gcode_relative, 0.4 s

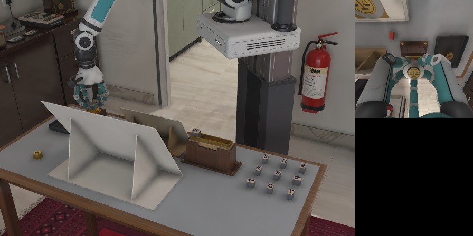R 624 -1 134, 0 0 -100, -17 -99 0, 41, tips 0 -28 146, 26 -8 145, 17 23 145, -17 24 146, -28 -9 145. Base. Camera 738 1524 880, -25 -84 -48, -95 30 -3

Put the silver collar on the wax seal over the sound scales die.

G91 G1 X0.2 Y0.2 Z-1.1 A0.3 B-0.3 C-41.9 S28.8
M100 (thumb) 0.0 -21.1 10.0
M100 (index) 25.0 -6.0 13.0
M100 (middle) 16.7 19.3 13.1
M100 (ring) -14.3 24.8 15.0
M100 (little) -27.9 -7.3 14.9
